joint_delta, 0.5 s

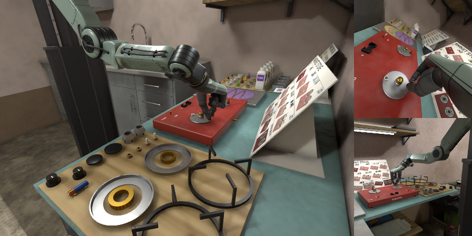R joints -44 33 55 43 -77 -76, 419 533 84, -7 9 -99, -41 90 11, 0, tips 19 47 148, 22 68 150, 9 54 76, -14 51 68. Torso joints 755. Base. Camera 1005 258 373, -88 21 -43, 26 97 -4

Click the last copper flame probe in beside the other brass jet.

R499496513497493508500t502513496i502488496m500500500r500500500 B500500500
